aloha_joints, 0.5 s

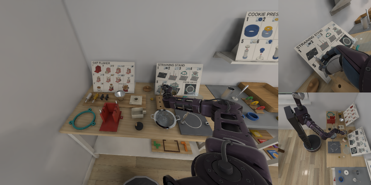R joints 54 66 -83 91 -16 -60 -166, 591 -440 976, 96 5 -26, 5 -100 -1, 6, tips 13 28 104, 20 47 105, 6 47 105, -8 34 49, -18 34 44. Torso joints 711. Base. Head -23 42. Camera 128 -36 1438, 68 -29 -67, -39 -92 0
[0.939, 1.154, -1.451, 1.583, -0.287, -1.045, -2.896, 0.08, 0.013, 0.028, 0.104, 0.020, 0.047, 0.105, 0.006, 0.047, 0.105, -0.008, 0.034, 0.049, -0.018, 0.034, 0.044, 0.711, 0.000, 0.000, 0.000, -0.404, 0.732]

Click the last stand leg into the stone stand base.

[0.856, 1.506, -1.461, 1.917, -0.293, -1.116, -2.799, 0.00, 0.014, 0.043, 0.099, 0.018, 0.040, 0.102, 0.005, 0.040, 0.102, -0.008, 0.035, 0.047, -0.018, 0.034, 0.044, 0.711, 0.000, 0.000, 0.000, -0.403, 0.732]
